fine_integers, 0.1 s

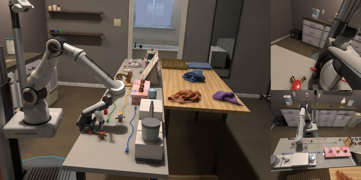R 420 -255 -1, -6 -35 -93, -98 18 -1, 15, tips 24 41 154, 24 92 157, 9 61 106, -14 57 94, -30 55 85. Base. Camera 547 -1403 672, 9 94 -34, 100 -8 4
42011,-25502,-148,18210,-21847,3426,1454,2399,4099,15432,2431,9232,15655,889,6133,10576,-1423,5717,9406,-3039,5549,8480,0,0,0

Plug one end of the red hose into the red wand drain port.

42009,-25392,-312,18210,-21847,3433,1439,2423,4144,15391,2424,9176,15656,883,6138,10593,-1430,5729,9422,-3007,5565,8496,-22,8,0
